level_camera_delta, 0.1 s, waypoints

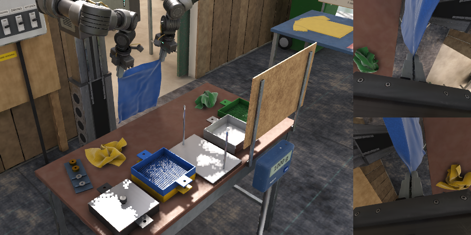R -253 767 1512, -21 96 21, 69 29 -67, 2. L -67 774 1703, -21 96 20, -69 -29 67, 2. Base. Camera 1049, 0 55 83, 100 -1 0

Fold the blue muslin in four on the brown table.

R491520513501500501498 L493519513501500501498 B500500500
